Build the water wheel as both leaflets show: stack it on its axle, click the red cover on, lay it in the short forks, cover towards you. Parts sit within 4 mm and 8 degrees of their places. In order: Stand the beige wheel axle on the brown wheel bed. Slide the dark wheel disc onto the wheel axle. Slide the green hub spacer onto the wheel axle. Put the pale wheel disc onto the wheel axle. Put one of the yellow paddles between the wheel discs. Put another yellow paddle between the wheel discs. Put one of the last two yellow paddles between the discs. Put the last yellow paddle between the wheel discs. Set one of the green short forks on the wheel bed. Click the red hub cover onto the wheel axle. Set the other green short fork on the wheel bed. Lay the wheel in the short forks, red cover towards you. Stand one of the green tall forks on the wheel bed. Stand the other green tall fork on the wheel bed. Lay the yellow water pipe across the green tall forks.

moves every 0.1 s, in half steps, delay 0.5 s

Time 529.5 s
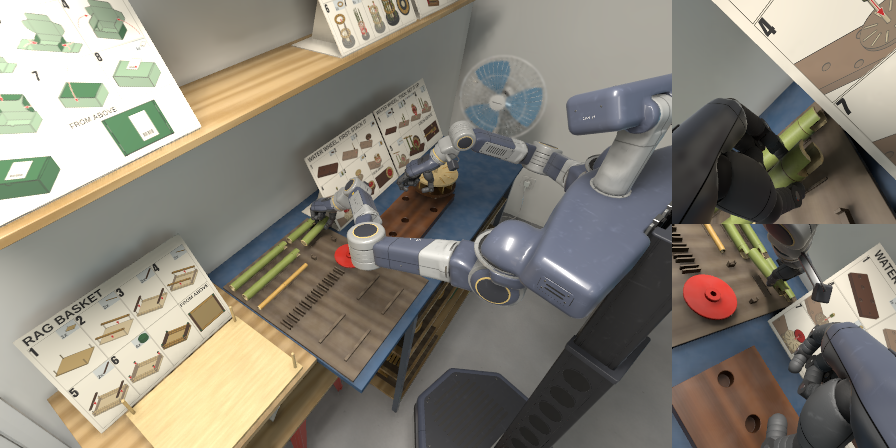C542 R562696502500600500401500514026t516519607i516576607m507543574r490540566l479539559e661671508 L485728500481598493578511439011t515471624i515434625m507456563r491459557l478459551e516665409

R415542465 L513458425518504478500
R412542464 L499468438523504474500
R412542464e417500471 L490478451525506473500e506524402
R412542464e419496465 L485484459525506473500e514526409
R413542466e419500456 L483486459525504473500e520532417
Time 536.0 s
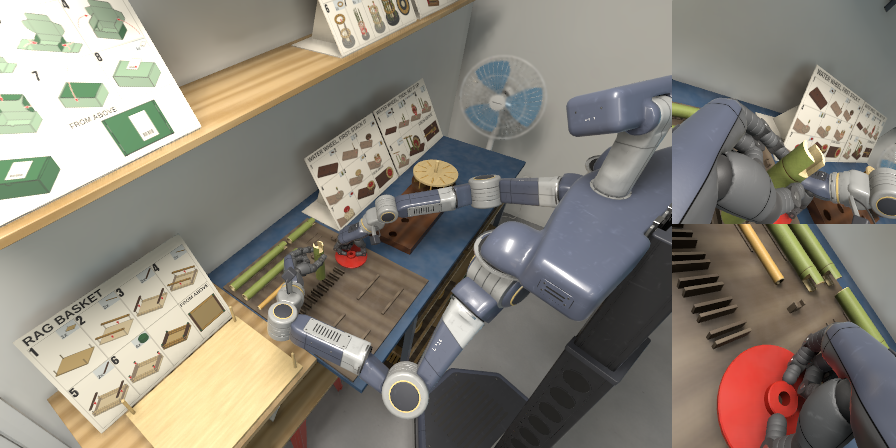C542 R507743476500600500401500514019t516519607i518562608m507543574r490540566l479539559e611680480 L484691430572517567568500427012t515471624i515434625m507455563r490457556l478458551e533696339

L504498500
R504498500m500500497r500501498l500500498 L512498506
R503490501 L521498517
R503482501 L541498531
R504474498m500501499r499501499l500501499 L558498543e521520501
R506462499 L571498552e523520502
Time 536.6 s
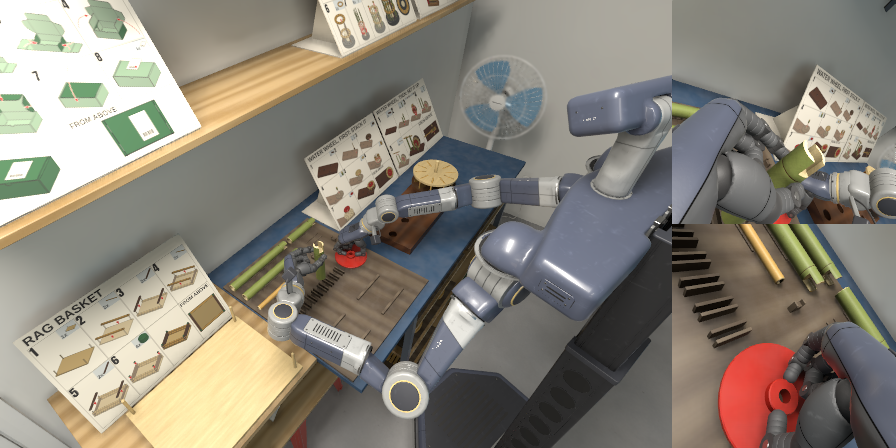C542 R507743476500600500401500514017t517522607i518563608m507544568r490540561l479540555e611680480 L484691430572517567568500427012t515471624i515434625m507455563r490457556l478458551e533696339

R507448501 L577496559e523522507
R514438507 L579496560e520522510
R527436514e520476533 L578498561e517520512
R545442525e536482543 L578498562e514516515
R560454533497502499500e550494545 L580498562e510514515
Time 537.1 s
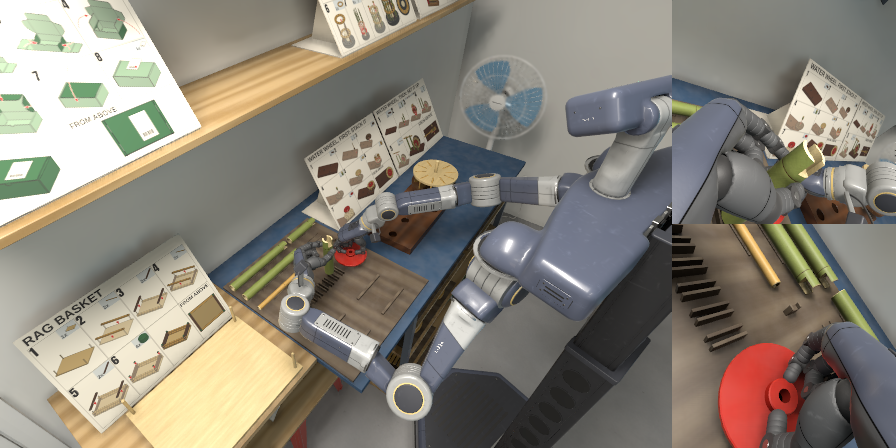C542 R507740476500600500401500514017t517522607i518563608m507544565r490541558l479540553e611680481 L492691436572517567568500427012t515471624i515434625m507455563r490457556l478458551e536700339

R569464538497504499500e558500543 L573498556e505512515
R572468539e561502540 L562498546e501508515
R569470538500502500500e561502535 L546498531e497504512
R569472538e561500531 L529498519e497502508
R571472537499502498500 Le497500504
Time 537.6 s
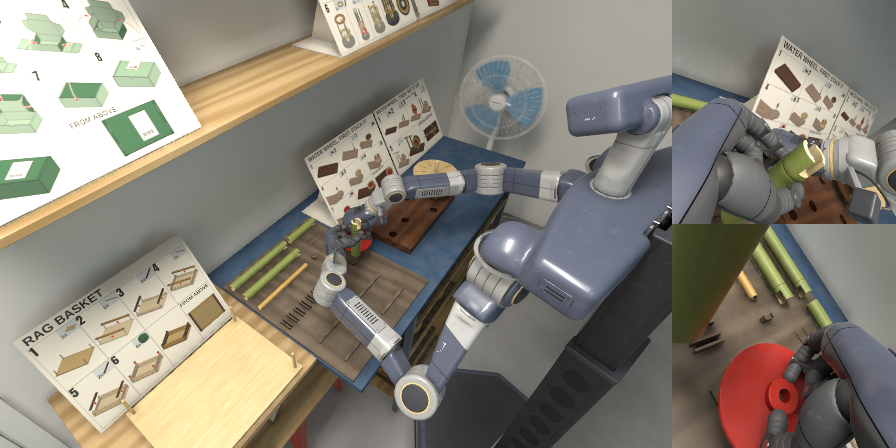C542 R513725479500600501401500514017t517522607i518563608m507544565r490542558l478541552e617674490 L513691454572517567568500427012t515471624i515434625m507455563r490457556l478458551e542705342

R571470537 L505498502
R570470540499502498500
R570470540499504498500
R570470540
R571470537500502500500e561492511
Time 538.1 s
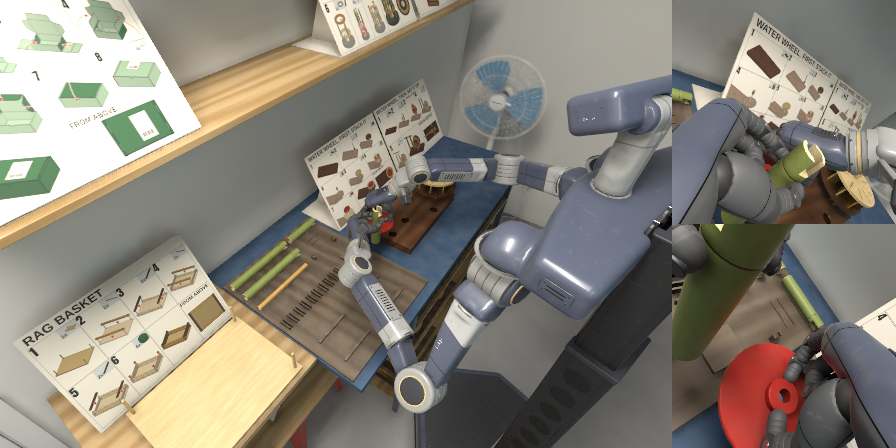C542 R532716491499600500401499517017t517522607i518563608m507544565r490542558l478541552e635675501 L527691465572517567568500427012t515471624i515434625m507455563r490457556l478458551e542707345

R569470538500502500500e560490509
R569470538e558492506
R566472537499502498500e555494503
R563474534e548494499
R545480525500502500500e537496498
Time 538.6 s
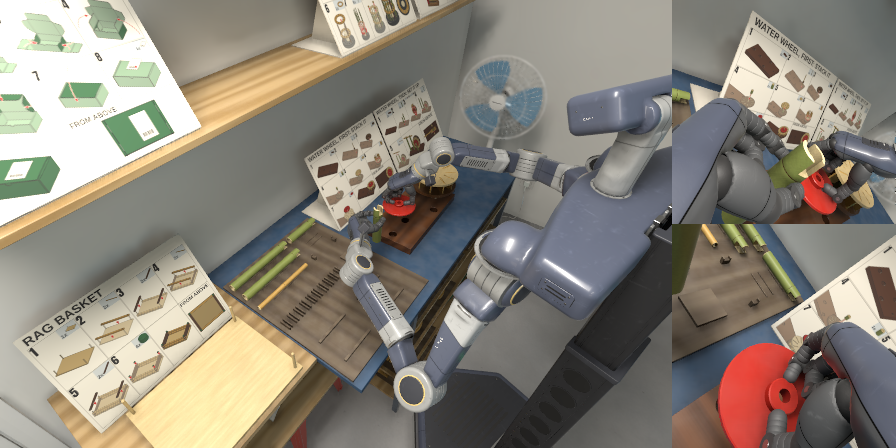C542 R551708502500600500402500519017t517522607i518563608m507544565r490542558l478541552e652675506 L528691466572517567568500427012t515471624i515434625m507455563r490457556l478458551e542707345

R528486513 L501500497
R514494507
hold
hold
R501498497
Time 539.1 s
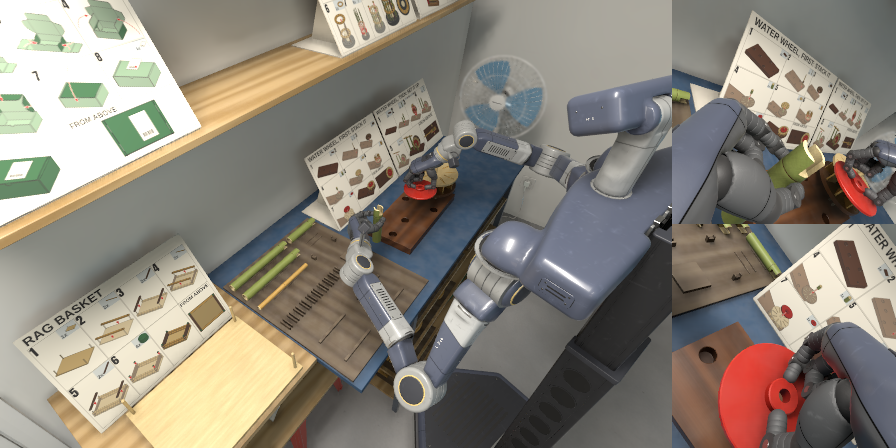C542 R569700513500600500402500521017t517522607i518563608m507544565r490542558l478541552e669673507 L528691466572517567568500427012t515471624i515434625m507455563r490457556l478458551e542707345

hold
hold
hold
L501500497t502489497
hold
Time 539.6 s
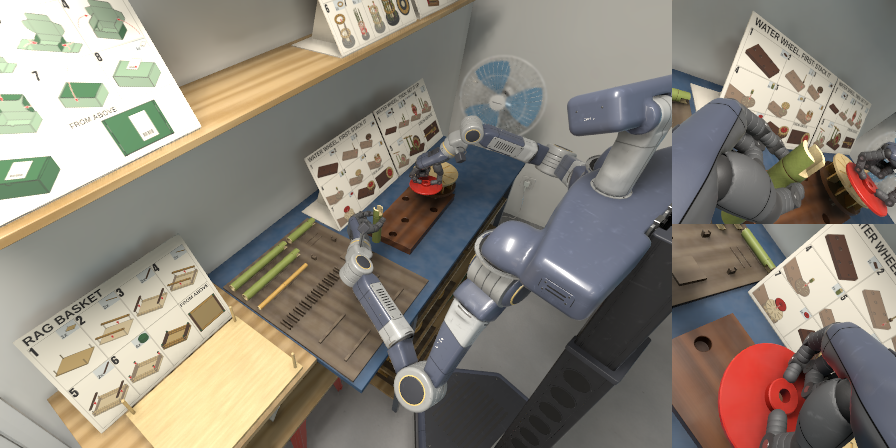C542 R573698515500600500402500522017t517522607i518563608m507544565r490542558l478541552e672673507 L528691466572517567568500427012t515471624i515434625m507455563r490457556l478458551e542707345

R501500497
hold
R501498497
Rt498502498i501494497r500501499 B500498501
B501491503
B502481507
B503471511
B504462515
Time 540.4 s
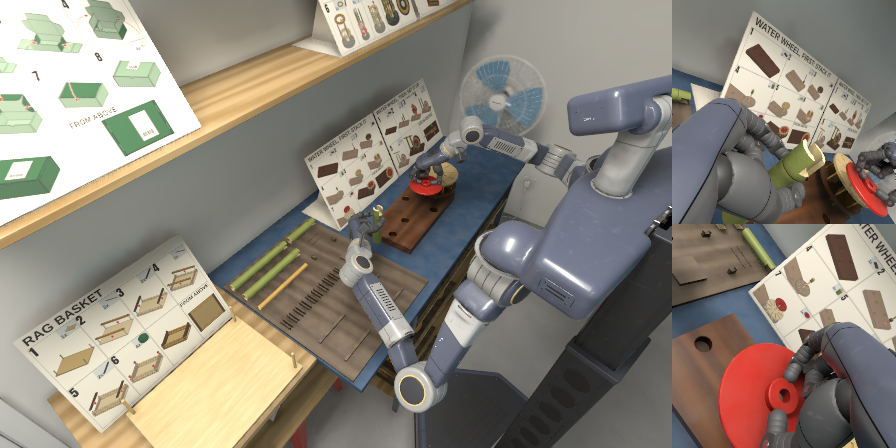C542 R573698515500600500402500522017t517522607i518563608m507544565r490542558l478541552e672673507 L527691466572517567568500427012t515471624i515434625m507455563r490457556l478458551e542707345

B505454518
B506447520
B506442522
B507438525
B508436526
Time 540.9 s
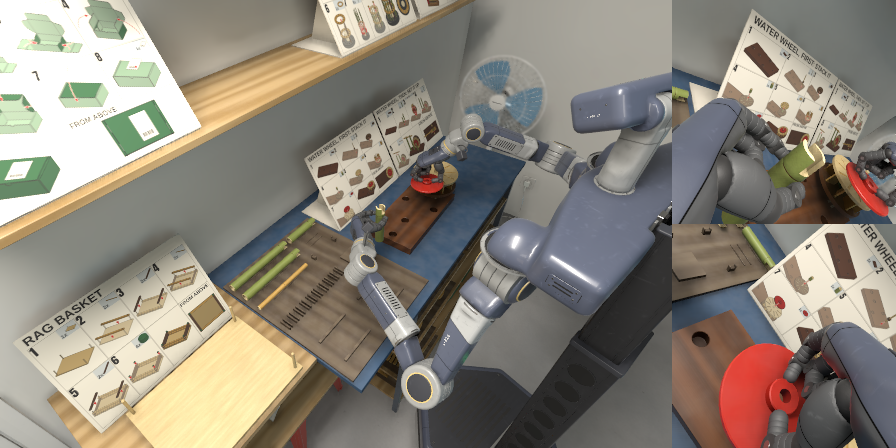C542 R575698518501600500402501520017t516522606i518564608m507544565r490543557l478541552e675673513 L531691468570517569570500429012t515471624i515434625m507455563r490457556l478458551e549707348

B508435525
B507435525
B507437525
B507440523
B506445521
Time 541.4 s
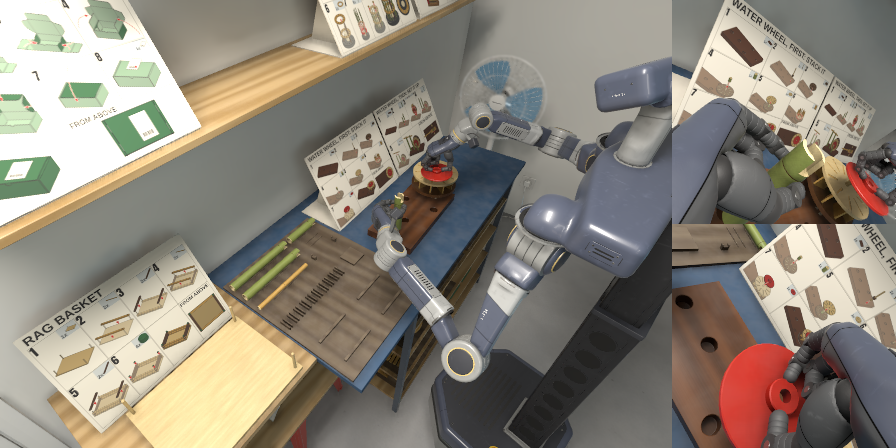C542 R587698535500600500401500512017t516522606i518564608m507544565r490543557l478541552e686673537 L547691481564517574576500435012t515471624i515434625m507455563r490457556l478458551e574707363

B505452519
B504459516
B503467513
B502477510
B502487505
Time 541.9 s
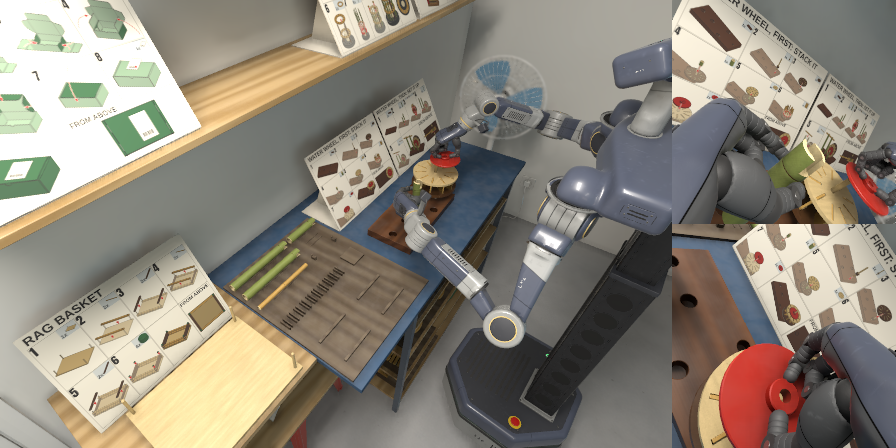C542 R598698556500600500400500502017t516522606i518564608m507544565r490543557l478541552e697673567 L564691498557517580582500442012t515471624i515434625m507455563r490457556l478458551e602707383

Lt500489497
hold
hold
hold
hold
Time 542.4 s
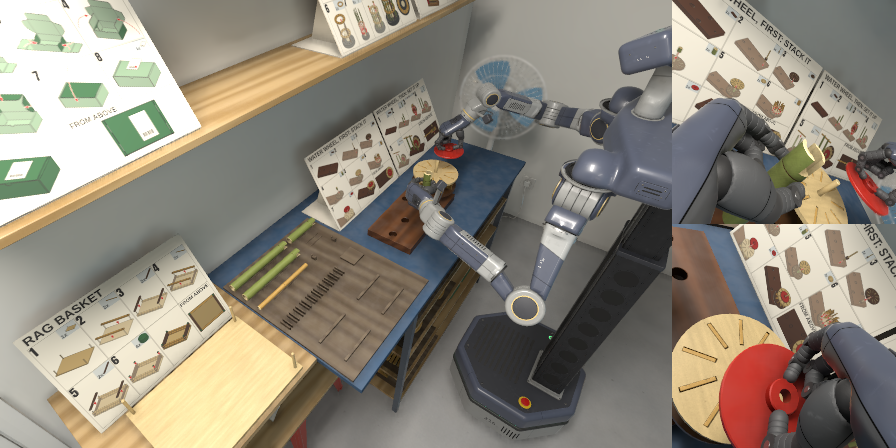C542 R604698568500600499400500496017t516522606i518564608m507544565r490543557l478541552e701673585 L573691509552518583585500447012t515471624i515434625m507455563r490457556l478458551e618708396

hold
Rt499502500
hold
hold
hold
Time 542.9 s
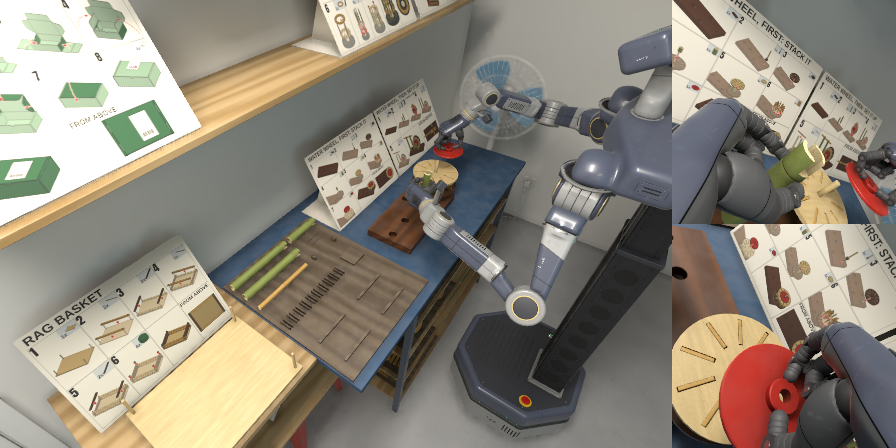C542 R604698568500600500400500496017t516522606i518564608m507544565r490543557l478541552e702673586 L573691509552517584585500447012t515471624i515434625m507455563r490457556l478458551e618708396

R491500491
R478504482
R459508471
R449512462
R464518471
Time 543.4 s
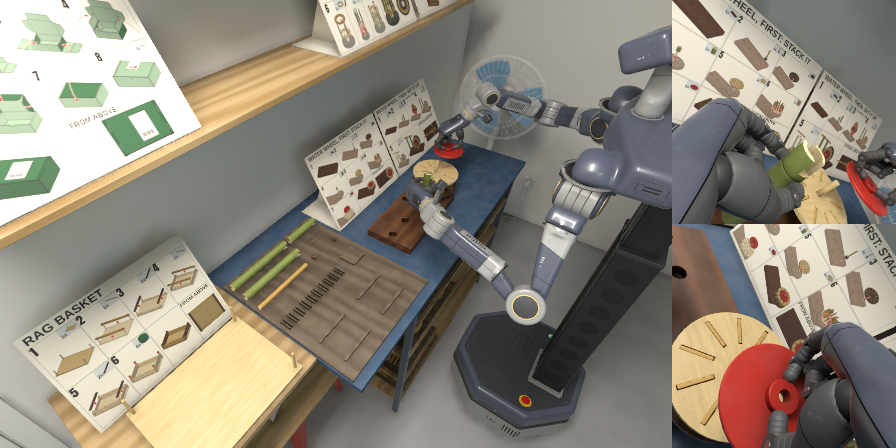C542 R604698568500600500400500496017t516522607i518563608m507544565r490543557l478541552e702673586 L573691509552517584585500447012t515471624i515434625m507455563r490457556l478458551e618707397

R485520487499500503500
R498512496499500503500
hold
hold
hold
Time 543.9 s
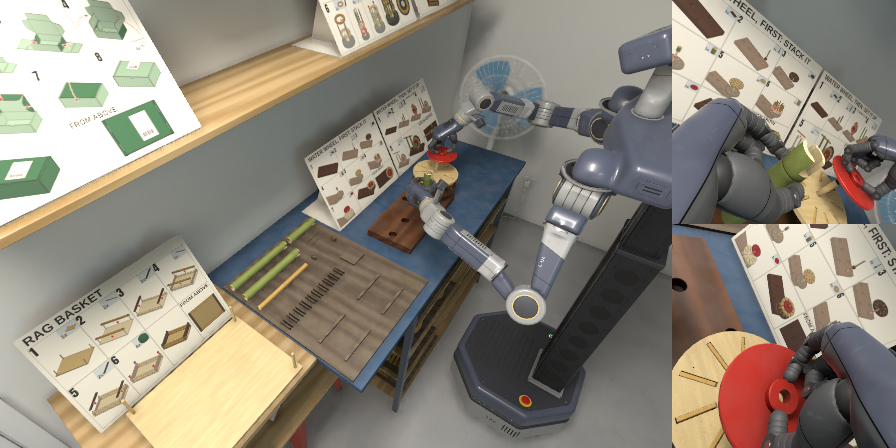C542 R595700563500600500400500496017t516522608i518563608m507544565r490543557l478541552e693673585 L573691509552517584585500447012t515471624i515434625m507455563r490457556l478458551e618707397

R502502499502500499500
R502506499
R502508499502500499500
R504508498
R504508498e501496502
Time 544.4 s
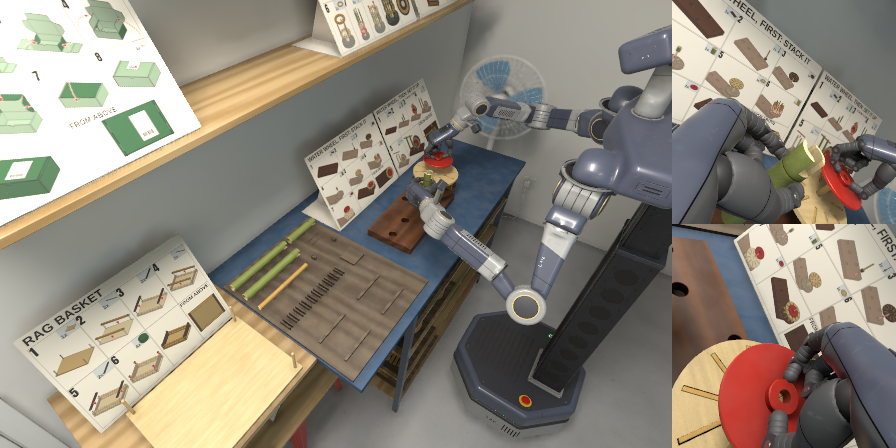C542 R593703561500600499400500496017t516522608i518563608m507544565r490543557l478541552e692674584 L573691509552517584585500447012t515471624i515434625m507455563r490457556l478458551e618707397

R502506499e501496502
hold
hold
hold
R502510499
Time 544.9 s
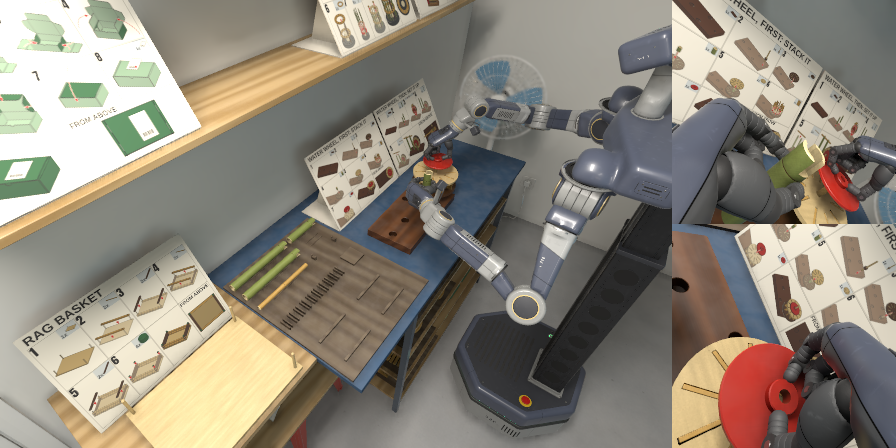C542 R593705561501600501400501496017t516522608i518563608m507544565r490543557l478541552e691675583 L573691509552517584585500447012t515471624i515434625m507455563r490457556l478458551e618707397

R502522499
R502526499496500500500
R503524501491500500500
R503518501489500501500t500502498
R502512499489500501500
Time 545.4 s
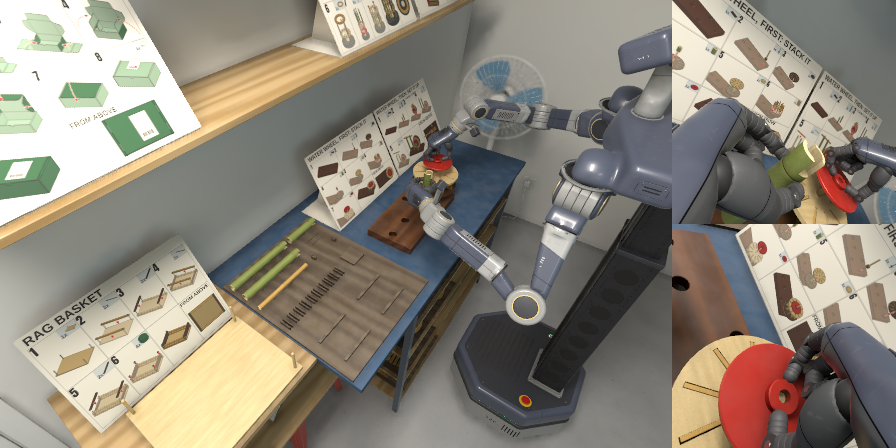C542 R593706561500600501400500496017t516522608i518563608m507544565r490543557l478541552e692674584 L573691509552517584585500447012t515471624i515434625m507455563r490457556l478458551e618707397

R502512499487500500500
R502512499487500500500
R503512501488500499500
R503512501491500500500
R504516498494500501500
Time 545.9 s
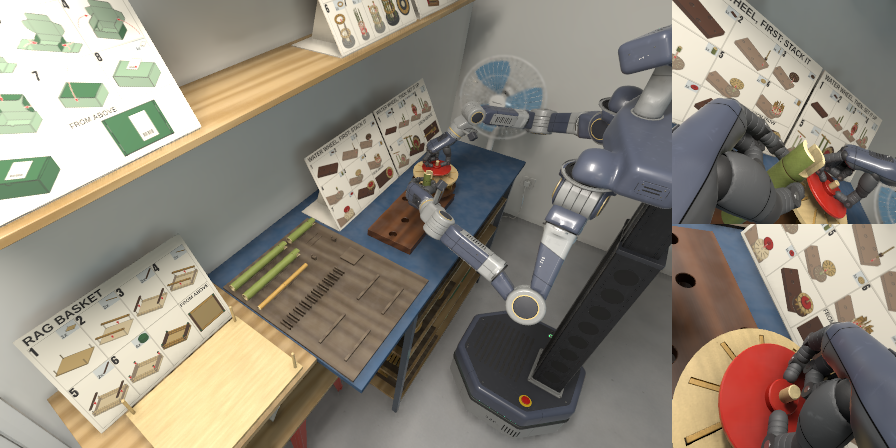C542 R593713561501600494400500496017t516522607i518563608m507544565r490543557l478541552e693679582 L573691509552517584585500447012t515471624i515434625m507455563r490457556l478458551e618707397

R504518498
R502516499
R502522499
R502524499
R502522499
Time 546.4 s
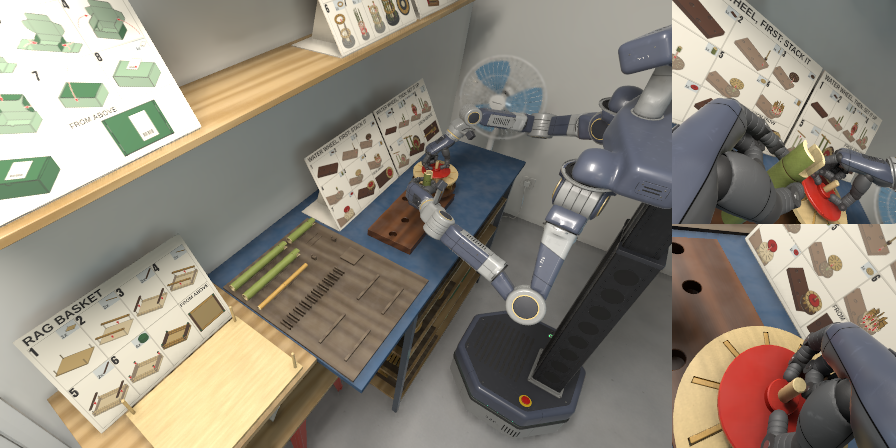C542 R593716561501599483400500496017t516522607i518563608m507544565r490543557l478541552e694682581 L573691509552517584585500447012t515471624i515434625m507455563r490457556l478458551e618707397

R502510499
R503500496
R503494496e500492504
R504488498
R504488498
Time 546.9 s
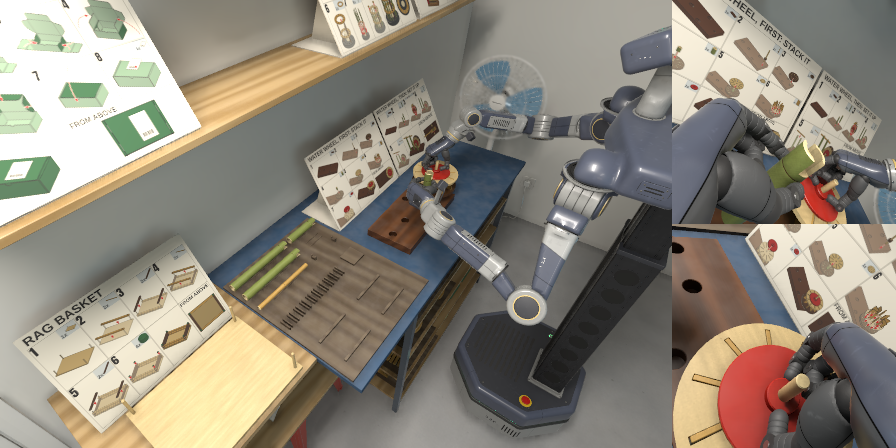C542 R593718561500599483400500496017t516522606i518564607m507544565r490543557l478541552e694684580 L573691509552517584585500447012t515471624i515434625m507455563r490457556l478458551e618707397

Rt501503499i501495498
hold
hold
hold
hold
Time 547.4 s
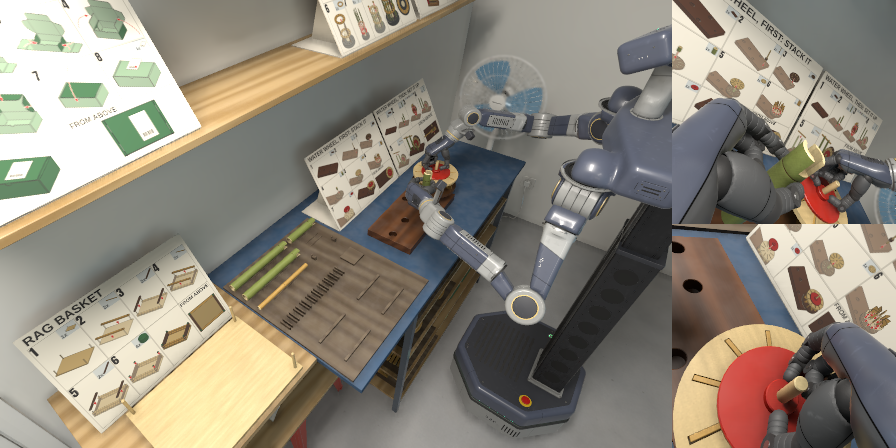C542 R593717561501599483400501496017t516522607i518563608m507544565r490543557l478541552e694682581 L573691509552517584585500447012t515471624i515434625m507455563r490457556l478458551e618708397

Ri500496498
Rt500500499i500499500
Rt500499500i500501500
Rt500497500i500502500
Rt500496500i500504500
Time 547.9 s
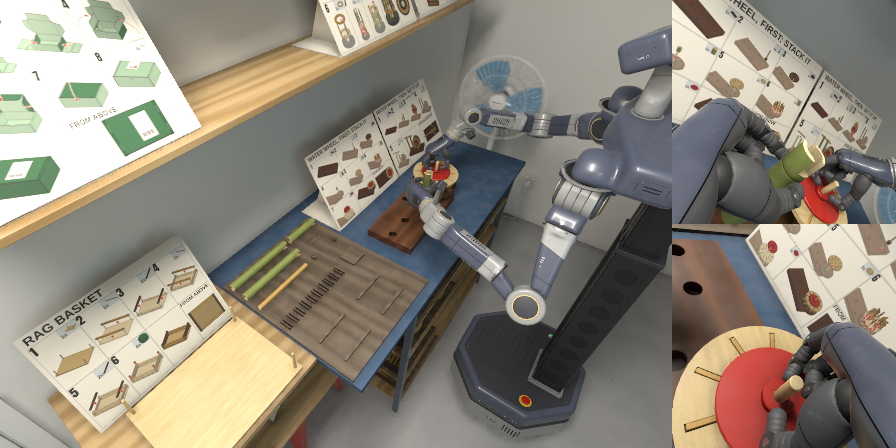C542 R593716561501599483400500496016t518523607i518563608m507544565r490543557l478541552e694682581 L573691509552517584585500447012t515471624i515434625m507455563r490457556l478458551e618707396

Rt498490504i498514499m500499504r500500502l500498502
Rt498494501m500500506r501497504l501498503
Rt499498499m500500506l501499506
R502498499m500500505r500498504 L503500501
R502488499m499499504l500500503 L507502506
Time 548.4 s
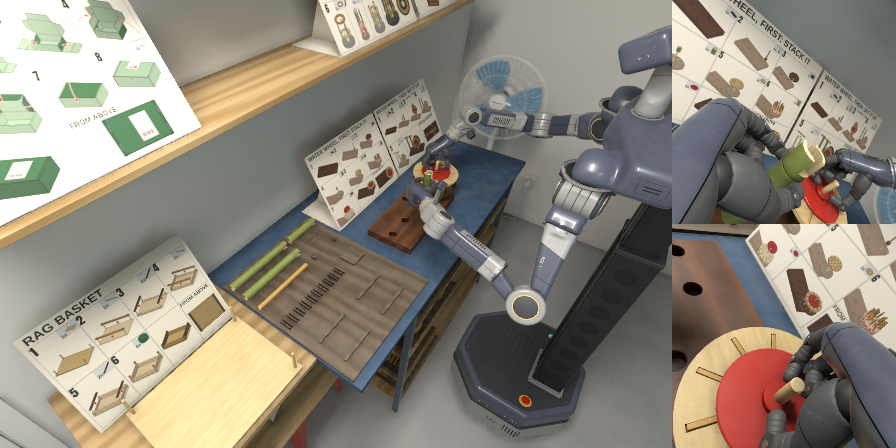C542 R593716560501599483400500496019t518521607i518565608m507544565r490543557l478541552e694682581 L573691509552517584585500447012t515471624i515434625m507455563r490457556l478458551e618707397

R502474499r500500502l500500502 L515506513
R504452500m500500501r500500502 L526514527
R511436504502498499500 L536522538
R529436515504488500500r500500502 L544528550e505514520
R551446529505478502500r500501501 L549530556e502512523
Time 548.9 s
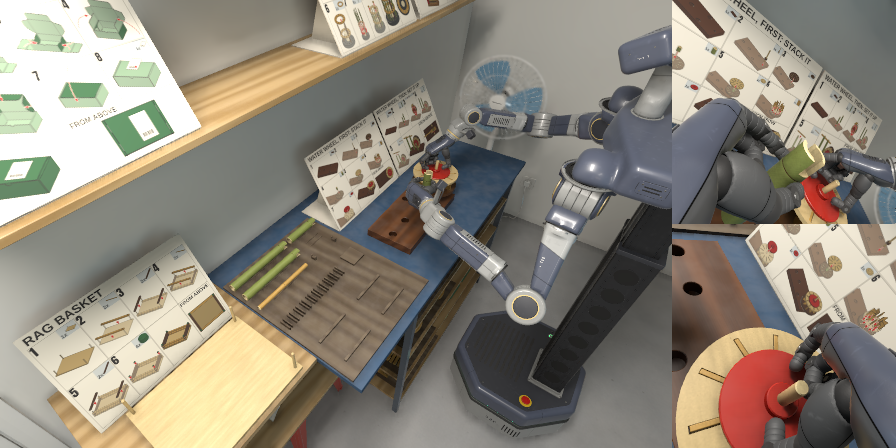C542 R593716561501599483400500496031t516515607i516578607m507544572r490539563l479539558e694682581 L573691510552517584585500447012t515471624i515434625m507455563r490457556l478458551e618708397

R565464540506472504500r500501501 L549528552e502512523
R571476542508468503500 L540524543
R573482541508468503500e550496507 L527516529
R573484541508468503500e549494505 L517510516
R573484541508468503500e544494504
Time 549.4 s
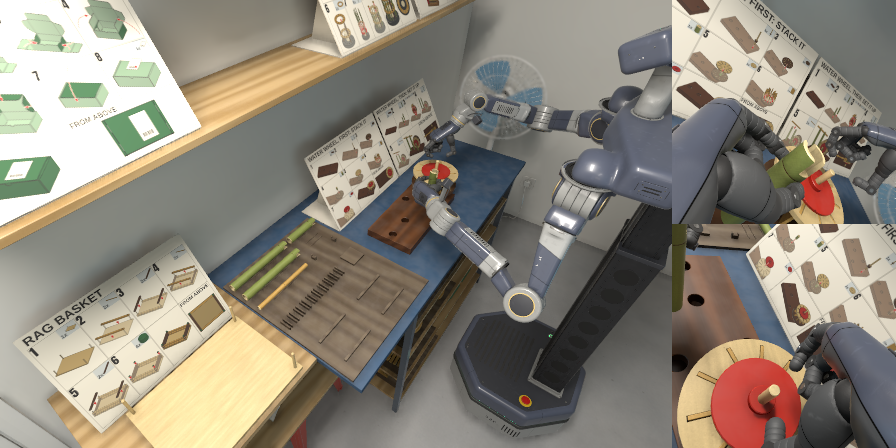C542 R597701563502599485401500490030t516515607i516578607m506543574r490539565l479539560e694676583 L581697520552517584585500447012t515471624i515434625m507455563r490457556l478458551e620710400

R570482540508468503500 L502500499
R565484538507472501500
R555486532507476501500
R541490520505482502500
R526494512503488501500
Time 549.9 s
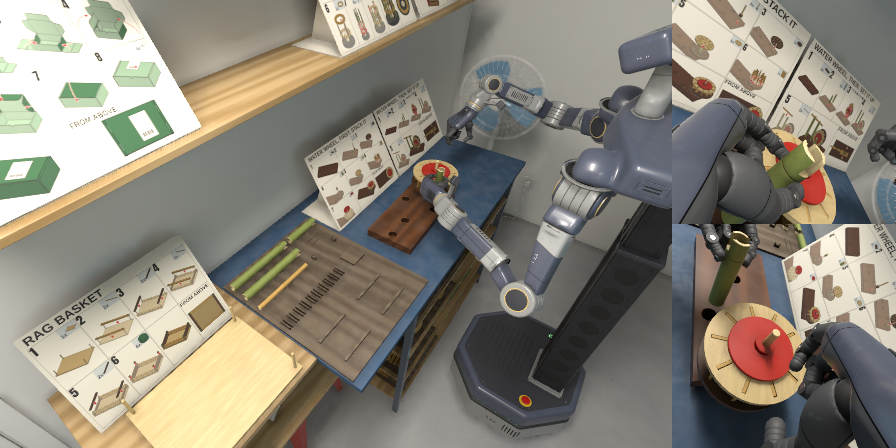C542 R617696575501600494408499460030t516515607i516578607m506543574r490540566l479539560e708675586 L589702529552517584585500447012t515471624i515434625m507455563r490457556l478458551e621713405

hold
R503498501
hold
hold
hold
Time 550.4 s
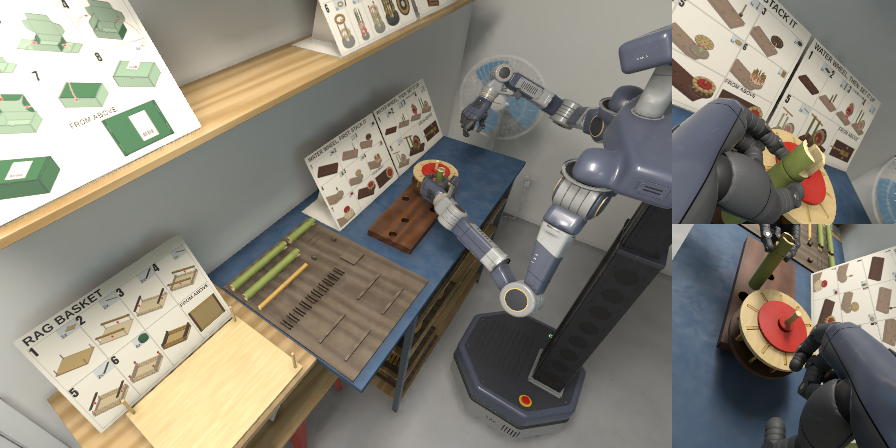C542 R631692585499600500419499441030t516515607i516578607m506543574r490540566l479539560e717674586 L589702530552517584585500447012t515471624i515434625m507455563r490457556l478458551e621713405

hold
R500500496
L500498496
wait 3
L502510499
L503522496
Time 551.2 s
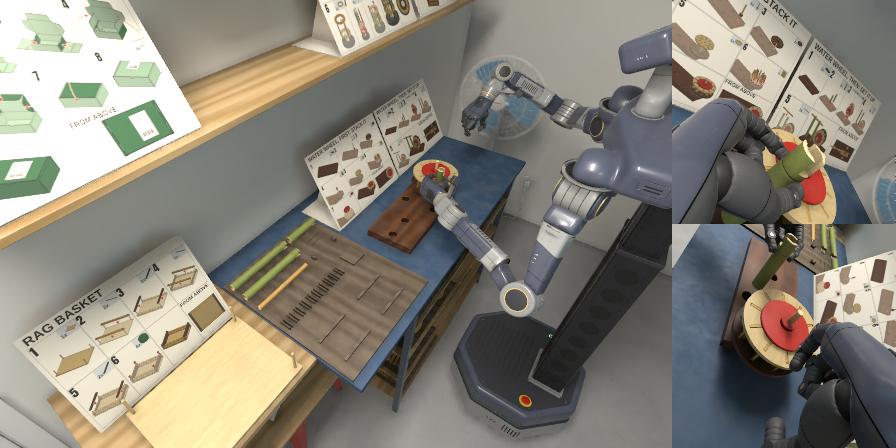C542 R632692585500600500420500440030t516515607i516578607m506543574r490540566l479539560e718674586 L589702529552517584585500447012t515471624i515434625m507455563r490457556l478458551e621713405

L503534496
L503542496499500503500
L501538497499498503500t502489497
L501526497
L501512497
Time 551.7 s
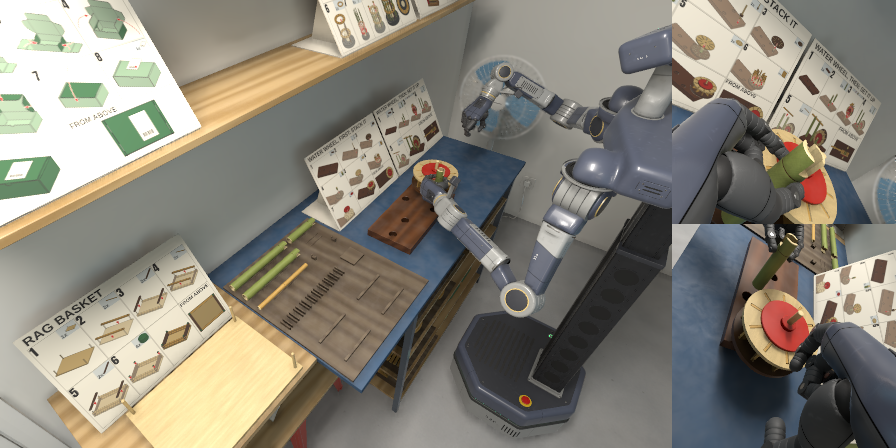C542 R632692585500600500420500440030t516515607i516578607m506543574r490540566l479539560e718674586 L589703529552517584585500447012t515471624i515434625m507455563r490457556l478458551e622713406

hold
hold
L499506498
L499514498
L499514498
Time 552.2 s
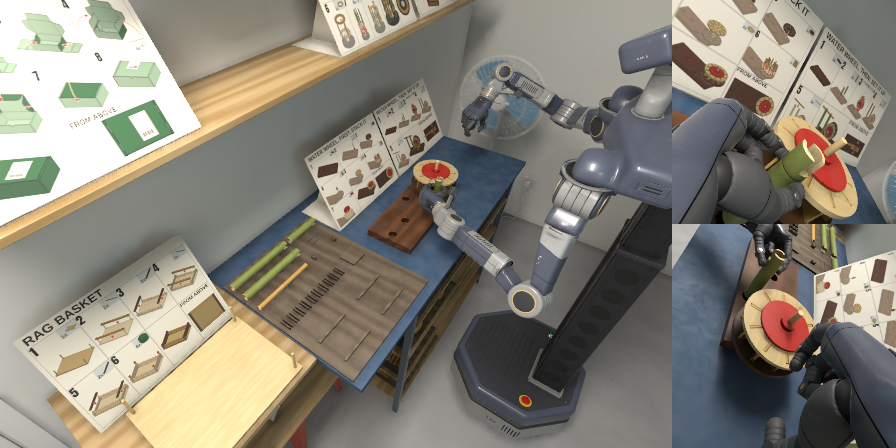C542 R632692585500600500420500440030t516515607i516578607m506543574r490540566l479539560e718674586 L589713529551518584585501448012t515471624i515434625m507455563r490457556l478458551e628717408

L501510497
L501506497
hold
hold
L501498497
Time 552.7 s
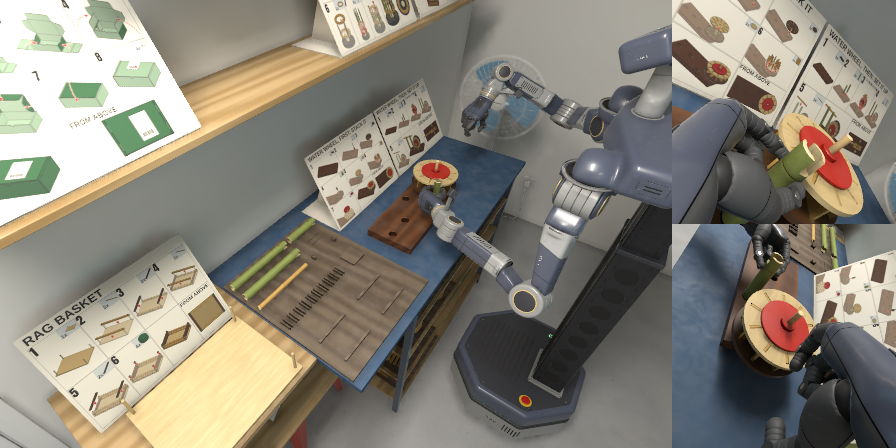C542 R632692585500600500420500440030t516515607i516578607m506543574r490540566l479539560e718674586 L589715529551518584585500448012t516471624i515434625m507455563r490457556l478458551e629717408

Le491498495
L501504497
L503508496
L503510496501502502500
L504512498
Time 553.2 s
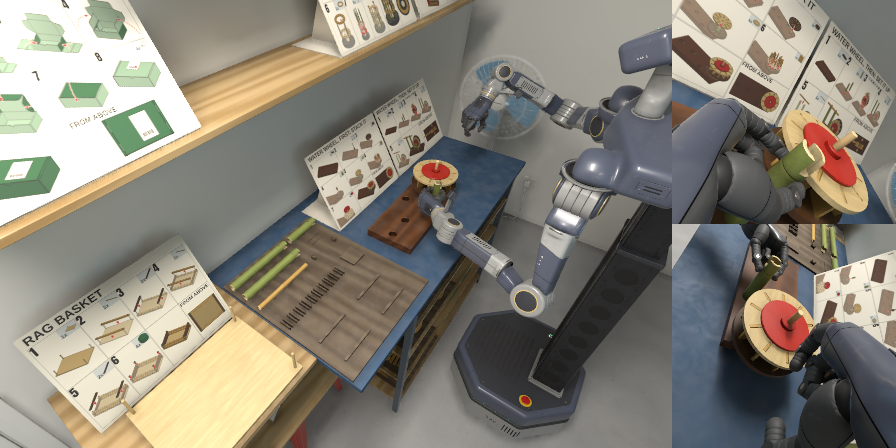C542 R632692585500600500420500440030t516515607i516578607m506543574r490540566l479539560e718674586 L589717529551518584585500448012t516471624i515434625m507455563r490457556l478458551e630718409

L504512498501500502500
L503510496501500502500t500489497i502512497
hold
hold
hold
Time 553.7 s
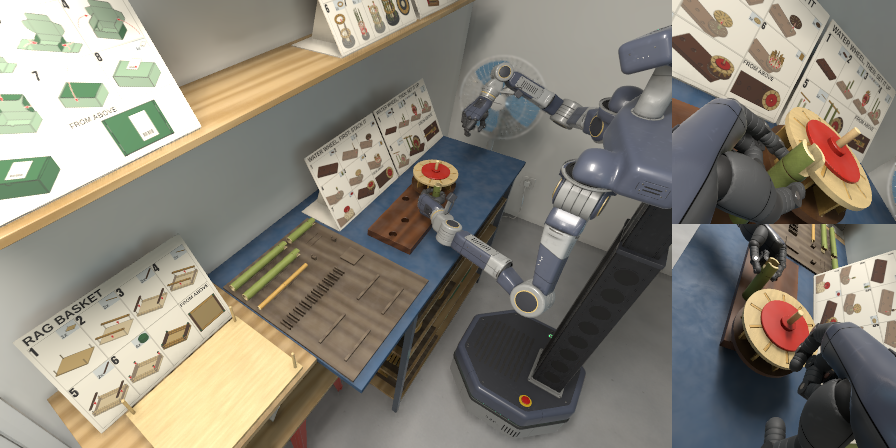C542 R632692585500600500420500440030t516515607i516578607m506543574r490540566l479539560e718674586 L589719529552519584585501447012t516471624i515434625m507455563r490457556l478458551e631718409

hold
hold
hold
Lt500491498i502510498
Lt500496499i501504499
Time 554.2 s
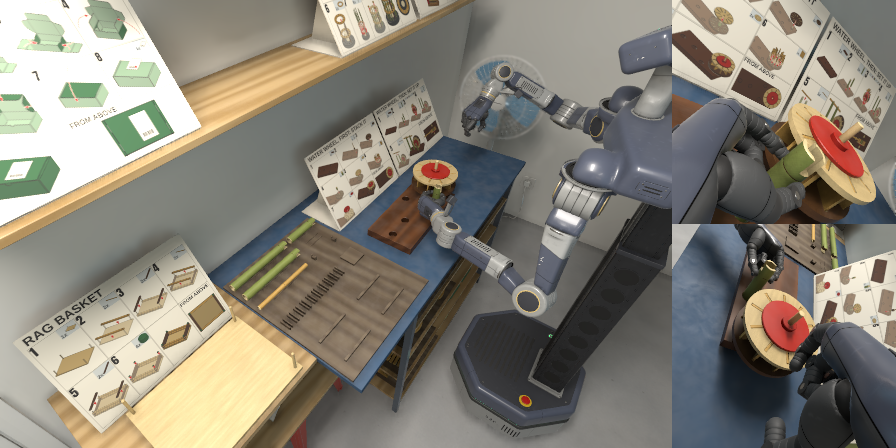C542 R632692585500600500420500440030t516515607i516578607m506543574r490540566l479539560e718674586 L589720529552519584585502447012t515471624i515434625m507455563r490457556l478458551e632719410

Lt500501500i500499500
Lt500502500i500498500
Lt500503500i500497500
Lt500504500i500496500
Lt500510500i500492500m500501504r500502503l500501503
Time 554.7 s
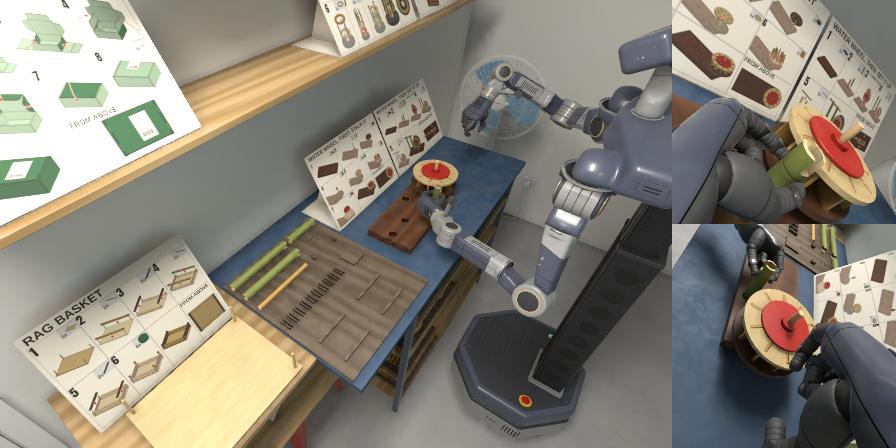C542 R632692585500600500420500440030t516515607i516578607m506543574r490540566l479539560e718674586 L589721529552519584585502447012t515471624i516434625m507455563r490457556l478458551e632719410

Lm500502507r500503504
Li500495500m500502507r500502507l501502506
Lm500500506l501501503
Lm500500505r500500504
R501498497499504498500 L495498489r500500502l500500502
R499498498499508498500 L489494477t500499500r500500503l500501504
R497496499500516496500e504490503 L477490460497498504500i500501500r500500502l500500502
